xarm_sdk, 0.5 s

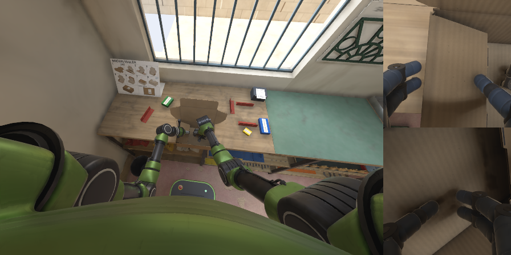R 513 12 25, 14 39 -91, 31 86 42, 22, tips 0 -19 144, 12 19 147, -12 19 146. L 512 140 76, 48 0 -88, -2 -100 -1, 66, tips 0 43 146, 12 -40 146, -12 -40 146. Base. Camera 91 9 949, 47 6 -88, 12 -99 0
right.set_servo_cartesian([512.7, 12.4, 25.5, 155.4, 0.1, 160.4])
right.set_gripper_position(145)
right.move_thumb(0.0, -19.2, 144.2)
right.move_index(11.5, 19.5, 146.5)
right.move_middle(-11.5, 19.4, 146.4)
left.set_servo_cartesian([512.4, 140.4, 76.0, -179.4, -28.4, -1.4])
left.set_gripper_position(447)
left.move_thumb(0.0, 43.2, 145.8)
left.move_index(11.5, -40.2, 146.4)
left.move_middle(-11.5, -40.3, 146.3)
base.move(0.0, 0.0, 0.0)

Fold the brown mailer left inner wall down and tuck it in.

right.set_servo_cartesian([509.1, 10.1, 10.3, 155.2, -0.3, 160.3])
right.set_gripper_position(360)
right.move_thumb(0.0, -50.6, 148.3)
right.move_index(11.5, 19.8, 146.6)
right.move_middle(-11.5, 19.7, 146.0)
left.set_servo_cartesian([512.9, 141.0, 70.5, -180.5, -28.7, 0.3])
left.set_gripper_position(424)
left.move_thumb(0.0, 39.8, 145.8)
left.move_index(11.5, -37.7, 146.4)
left.move_middle(-11.5, -37.8, 146.3)
